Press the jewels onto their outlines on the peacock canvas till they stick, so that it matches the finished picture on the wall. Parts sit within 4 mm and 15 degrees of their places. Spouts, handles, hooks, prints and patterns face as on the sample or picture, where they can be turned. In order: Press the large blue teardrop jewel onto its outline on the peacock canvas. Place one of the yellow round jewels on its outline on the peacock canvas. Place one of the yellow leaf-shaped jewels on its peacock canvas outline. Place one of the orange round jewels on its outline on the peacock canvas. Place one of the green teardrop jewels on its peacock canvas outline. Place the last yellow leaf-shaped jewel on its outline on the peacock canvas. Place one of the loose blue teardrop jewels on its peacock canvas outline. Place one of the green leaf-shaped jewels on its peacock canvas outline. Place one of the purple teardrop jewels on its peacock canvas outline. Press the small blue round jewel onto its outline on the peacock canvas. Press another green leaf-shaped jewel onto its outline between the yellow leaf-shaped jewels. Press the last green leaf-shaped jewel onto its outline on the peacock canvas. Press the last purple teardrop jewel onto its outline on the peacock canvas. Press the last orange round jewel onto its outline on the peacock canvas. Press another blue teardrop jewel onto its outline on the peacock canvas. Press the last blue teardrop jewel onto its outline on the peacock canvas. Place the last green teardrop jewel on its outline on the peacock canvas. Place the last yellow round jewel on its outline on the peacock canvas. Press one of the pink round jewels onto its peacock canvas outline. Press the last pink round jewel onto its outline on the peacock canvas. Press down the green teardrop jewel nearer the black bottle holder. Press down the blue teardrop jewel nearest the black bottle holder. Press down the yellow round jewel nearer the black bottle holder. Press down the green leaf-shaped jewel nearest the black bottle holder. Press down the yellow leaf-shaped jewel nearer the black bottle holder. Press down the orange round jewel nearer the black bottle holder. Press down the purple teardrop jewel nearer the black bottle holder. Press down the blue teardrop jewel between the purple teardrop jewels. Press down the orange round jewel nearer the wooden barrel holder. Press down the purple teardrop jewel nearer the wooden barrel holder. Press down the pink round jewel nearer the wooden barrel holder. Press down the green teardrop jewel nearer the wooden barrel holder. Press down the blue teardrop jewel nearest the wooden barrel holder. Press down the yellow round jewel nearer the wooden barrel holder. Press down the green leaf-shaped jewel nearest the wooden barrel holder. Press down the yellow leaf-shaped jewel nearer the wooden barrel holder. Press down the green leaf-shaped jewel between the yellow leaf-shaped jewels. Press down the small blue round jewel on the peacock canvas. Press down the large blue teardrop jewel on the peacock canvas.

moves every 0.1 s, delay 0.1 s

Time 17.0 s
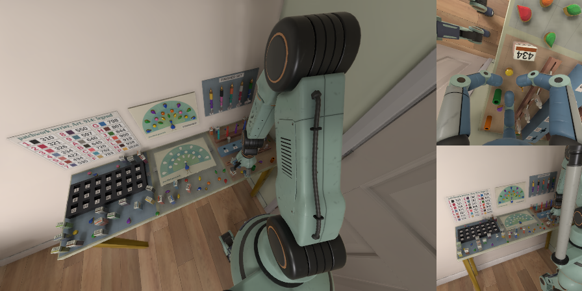C554 R532675340500600500477500597026t500479633i518511632m482511632e534528315

hold
R500506499
R500513499
R499521500
R499524500
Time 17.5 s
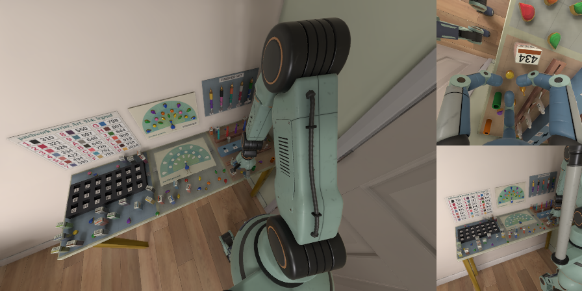C554 R532680340500600500476500597026t500479633i518511632m482511632e533532320

R500519500
R500510500
R500505500
R500503500500500501500
hold
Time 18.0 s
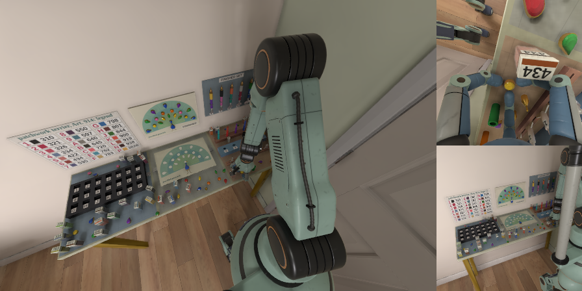C554 R532686340500600500476500597026t500479632i518511632m482511632e532537325

Rt500499501i501499501m499500501
hold
hold
R499501500t500504501i497498501m503498501
hold
R500501500i496497501
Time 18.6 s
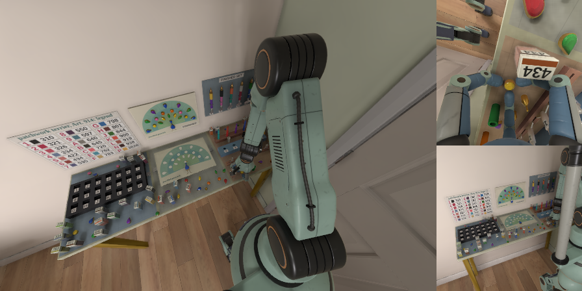C554 R532686340500600500477500597022t500482632i517510632m483510632e532536325

Rt500504500i496497500m504498500
Ri496497500m504497500
Rt500499500i499500500m500499500
Rt500500499i497498498m502498498
R499499500t500501499
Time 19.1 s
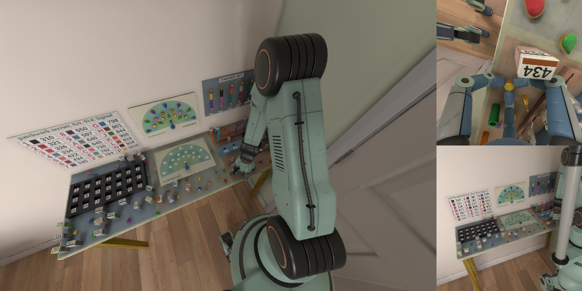C554 R532686340500600500476500597015t500484632i513507632m486508632e533536325

R500493500t500502499m503498498
R500485500m503499499
R499473500
R496466501
R488472505
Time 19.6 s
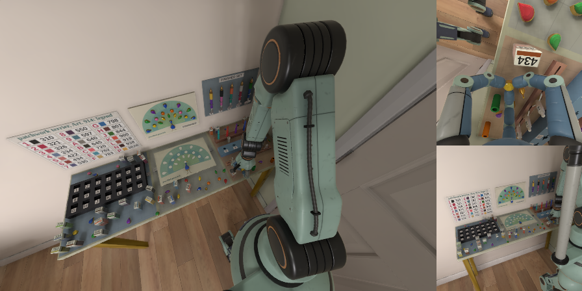C554 R531675340499600500476500597015t500484632i513507632m486508632e534528316

R477481509
R463491515
R451497520
R443500523
R442500524500501500500
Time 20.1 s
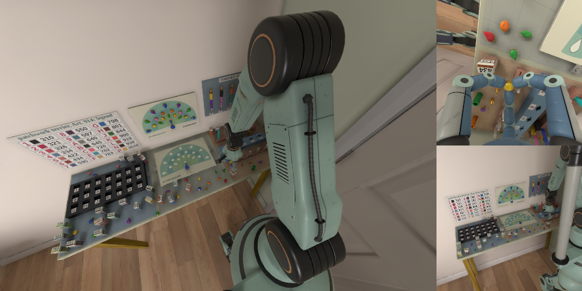C554 R509670349500600500476500597015t500484632i513507632m487508632e524528313

R442500523
R441501524
R445505522
R450509520
R463516515
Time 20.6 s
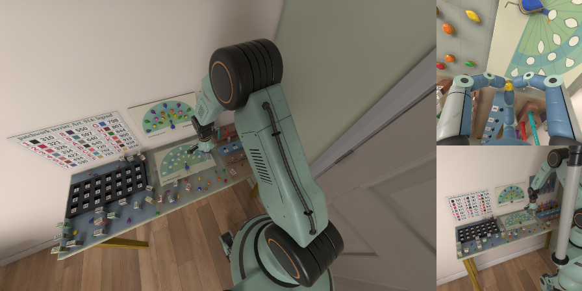C554 R478672360501600500477500597015t500484632i513507632m487508632e508539317

R476520510
R488518506
R496512502
R500506500
Rm502498499
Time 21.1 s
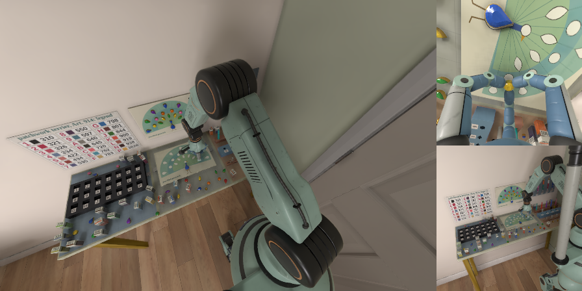C554 R471680363500600500477500597015t500484632i513507632m487508632e503547321

hold
R500500500
hold
hold
R500502500
R500504500
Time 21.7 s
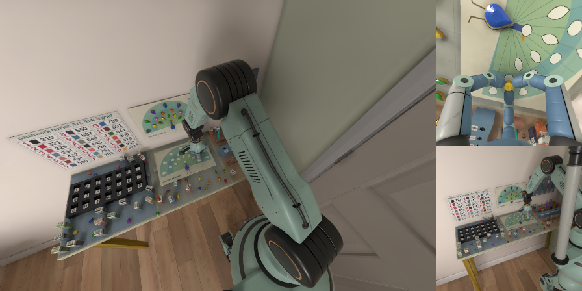C554 R471680363500600500477500597015t500484632i513507632m486507632e503547321

R500507500
R500510500
R500509500
R500506500
hold
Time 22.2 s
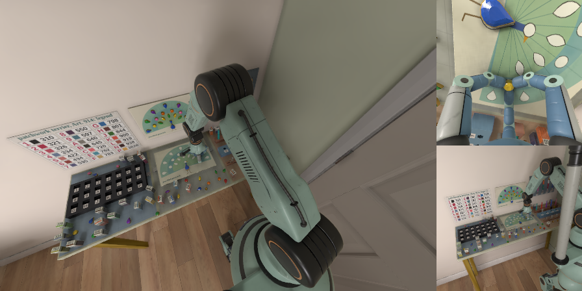C554 R471684363500600500477500597014t500484632i513507631m486507632e502550322

R500501500
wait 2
Rt500501500i499499500m501499500
R500500500t500499500i499500500m501500500
Rt500498500i502501500m498501500
R500499500t500498500
R500495500
R500490500i501501500
R500492500i501501500m499501500
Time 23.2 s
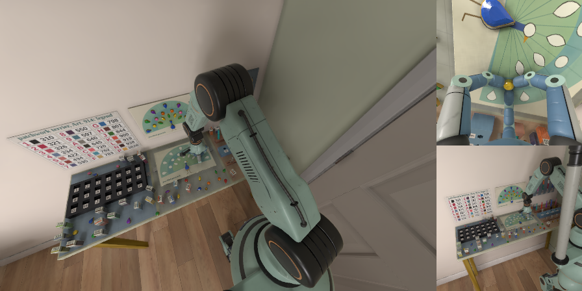C554 R471683363500600500477500597018t500482632i515508632m485508632e503548321

R500496500t500499501i501501501m499501501
Ri501501501
Ri501501501
hold
hold
R501494499
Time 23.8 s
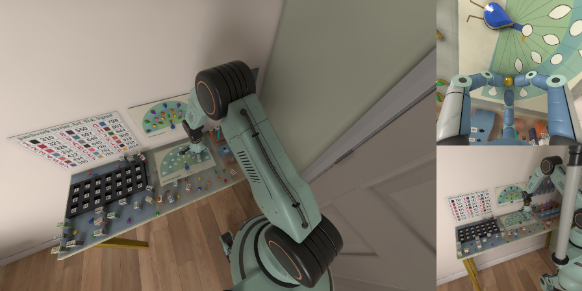C554 R471681363500600500477500597021t500481633i516509633m484509632e503548321

R501486497500499500500
R502478489500496500500i501500500
R503475480500493500500
R504480472500491500500
R504488468499489500500
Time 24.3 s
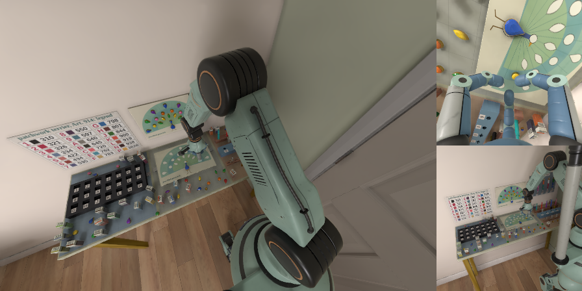C554 R472670355500600501468499595022t500481633i517509633m484509632e506537314

R504495470499489500500
R503499475500491500500
R504502472500490500500
R504504466499489500500
R504508468499490499500
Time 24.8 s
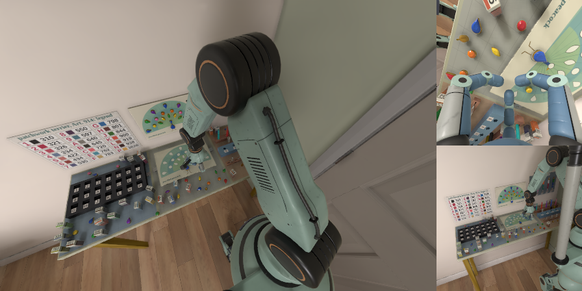C554 R475670336500600500448500585022t500481633i517509633m484509632e507531306

R504511475500491499500
R503511485500494500500
R501509493
R500506498
hold
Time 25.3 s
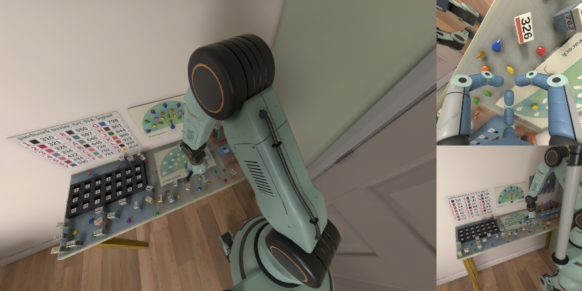C554 R476675330500600500442500581022t500481633i517509633m484509632e504532306

hold
R500500500
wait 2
R499506499500499500500t500498500i501501500m498501500
R498513498
R498521499500499500500
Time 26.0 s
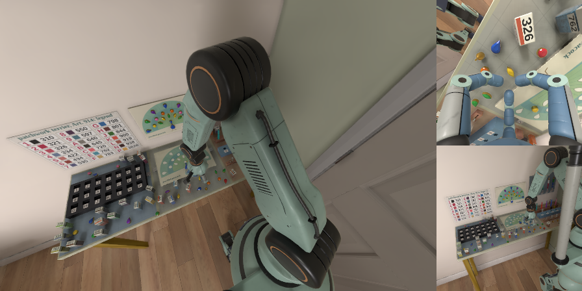C554 R475677330500600500441500581024t500480633i517510633m483510633e503534307

R499524499500499500500
R500519500
R500511500
R500505500
R500503500
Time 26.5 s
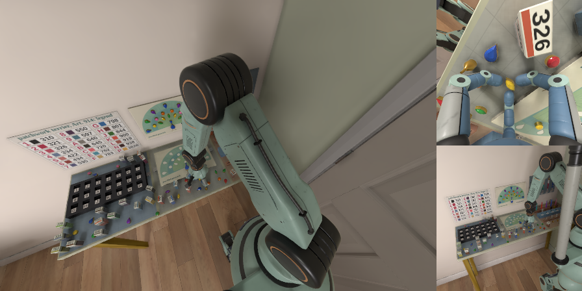C554 R475686330500600500440500580025t500479632i518510632m482510632e499540311

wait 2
R500501500t500505501i496498501m504498501
hold
R500501500t500505500i496498500m504498500
Rt500504500i496497500m505498500
Rt500500499i498499499m502499499
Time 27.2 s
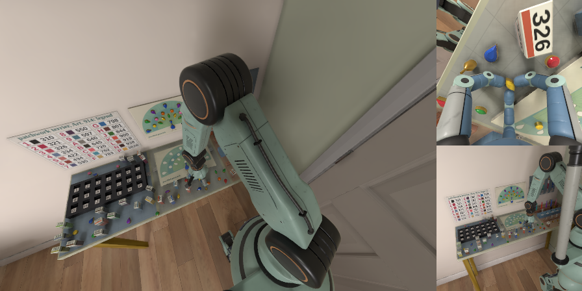C554 R475686330500600500440500580016t500484632i514508633m486508632e499540311

Rt500501499i497498498m503498498
hold
R500499500t500502499i497498498m503498498
R500492500m503499499
R500483500i497499499
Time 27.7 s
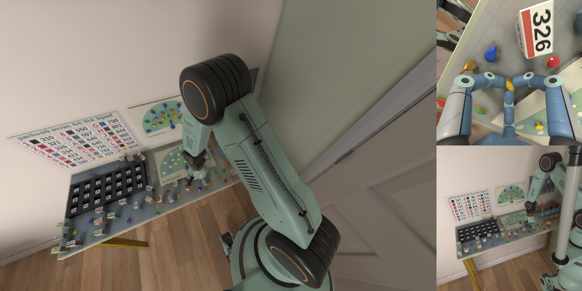C554 R475685330500600500440500580013t500485632i513507632m487507632e499539310

R500472501t500501500i498499500m502500500
R498466504500501500500
R493472513500503500500i498499499
R486482525499505500500
R478492539499507500500m502499498
